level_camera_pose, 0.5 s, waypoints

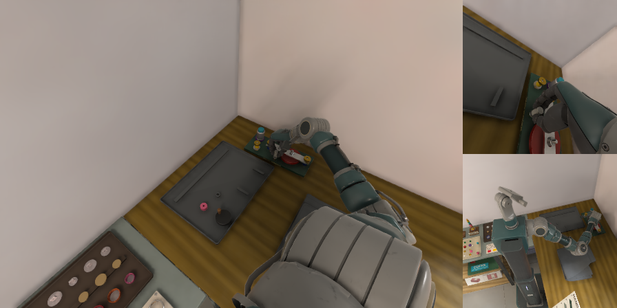R 182 630 569, 0 100 0, -63 0 78, 7, tips 15 35 124, 24 57 126, 6 56 125, -10 43 56, -22 42 51. Base. Head -46 48. Camera 683, 0 75 67, 100 0 0
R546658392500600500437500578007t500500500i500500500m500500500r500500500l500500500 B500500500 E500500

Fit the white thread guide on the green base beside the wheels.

R546659392500600501437500578000t502515495i498490496m500494497l501499500
